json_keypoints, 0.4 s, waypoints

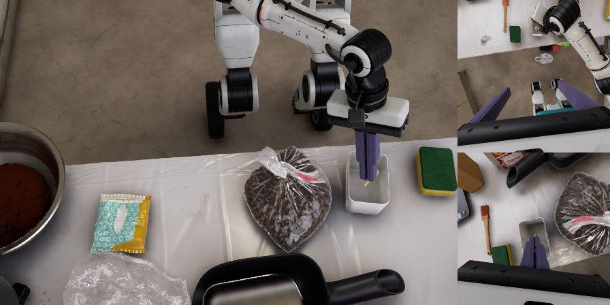R 648 57 70, 32 16 -93, -49 -82 -30, 3. L 392 127 370, 0 0 -100, 0 -100 0, 128. Camera 1117 -248 958, -51 5 -86, 8 100 0
{"right": {"points": [609.8, 38.6, 181.9, 653.8, 66.6, 73.2, 642.7, 48.1, 66.3]}, "left": {"points": [392.0, 126.6, 489.8, 392.0, 52.5, 369.8, 392.0, 200.5, 369.8]}}

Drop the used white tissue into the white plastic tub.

{"right": {"points": [610.7, 39.0, 182.7, 659.1, 74.6, 76.6, 637.3, 39.5, 63.7]}, "left": {"points": [392.0, 126.6, 489.9, 391.9, 52.5, 369.9, 392.0, 200.5, 369.9]}}
